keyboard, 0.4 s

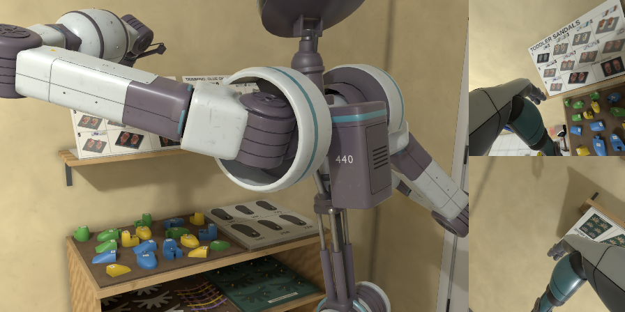R 335 103 1733, -15 -94 31, -30 34 89, 119, tips 21 -14 152, 30 130 154, 6 130 154. L -348 168 1350, 0 100 0, 77 0 -64, 119, tips 22 14 152, 30 -130 154, 6 -130 154. Camera 688, 0 22 98, 100 0 0

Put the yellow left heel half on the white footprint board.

R> d16 f55 w40 k20 q15 j29
